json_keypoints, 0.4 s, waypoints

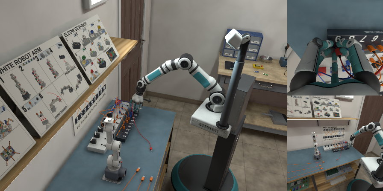R 665 203 61, 12 19 -97, 53 82 22, 27, tips 0 -22 147, 19 -6 146, 15 15 146, -14 16 146, -19 -6 146. Base. Camera -298 1647 1289, 44 -72 -53, -84 -55 5
{"arm": {"points": [650.7, 180.1, 178.0, 653.1, 183.5, 55.8, 677.9, 221.9, 66.4], "thumb": [0.0, -21.6, 146.6], "index": [19.0, -6.3, 146.0], "middle": [15.0, 15.5, 146.2], "ring": [-13.8, 16.1, 146.4], "little": [-19.2, -6.3, 146.2]}, "base": [0.0, 0.0, 0.000]}

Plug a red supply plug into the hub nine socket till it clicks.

{"arm": {"points": [649.8, 178.6, 177.3, 649.9, 178.3, 54.1, 679.3, 223.9, 66.6], "thumb": [0.0, -23.5, 146.8], "index": [22.9, -7.1, 146.7], "middle": [13.8, 22.9, 147.0], "ring": [-14.2, 21.8, 146.8], "little": [-22.2, -7.1, 146.8]}, "base": [0.1, -0.1, 0.000]}
